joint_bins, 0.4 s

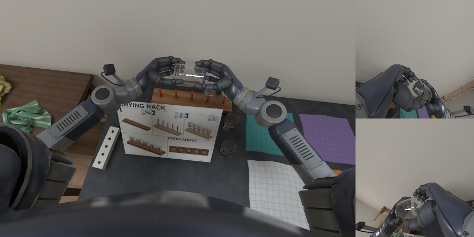R joints 84 39 -108 111 113 -21 15, 439 -25 407, 0 100 -1, 100 0 0, 65, tips 15 7 124, 21 88 126, 4 86 126, -12 86 121, -27 83 111. L joints 82 46 -110 111 129 -15 3, 442 35 412, 1 -100 0, -100 -1 0, 54, tips 16 -11 124, 21 -78 126, 4 -81 125, -13 -76 121, -28 -90 109. Torso joints 760. Base. Head 6 64. Camera 94 6 800, 43 4 -90, 10 -99 0

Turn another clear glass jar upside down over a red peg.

128 128 128 128 128 128 128 134 128 132 128 128 123 128 128 123 128 128 123 128 128 130 128 128 128 128 128 128 128 128 104 128 128 128 128 128 128 128 128 128 128 128 128 128 128 128 128 128 128 128 128 128
